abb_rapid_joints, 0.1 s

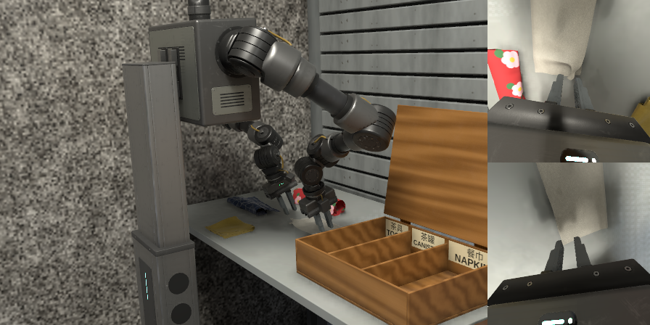R joints 56 19 -109 103 -53 -57 75, 393 -98 55, 35 8 -93, 94 -8 34, 22. L joints 49 28 -97 104 -48 -56 46, 411 136 53, 34 -10 -94, -93 12 -35, 22. Torso joints 930. Base. Camera -636 -1492 639, 46 86 -21, 87 -48 -6
T_ROB_R: MoveAbsJ [55.8,18.9,-109.3,103.4,-53.0,-57.1,75.3], vmax, fine, tool0;
T_ROB_R: g_MoveTo 21.6;
T_ROB_L: MoveAbsJ [48.6,28.5,-97.1,103.7,-48.2,-56.4,45.5], vmax, fine, tool0;
T_ROB_L: g_MoveTo 21.7;
Set_torso [929.6];
Set_base [0.0,0.0,0.0];

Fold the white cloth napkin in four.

T_ROB_R: MoveAbsJ [56.1,17.1,-104.4,98.6,-60.0,-50.6,81.9], vmax, fine, tool0;
T_ROB_L: MoveAbsJ [51.8,24.8,-95.8,99.0,-58.2,-49.4,45.2], vmax, fine, tool0;
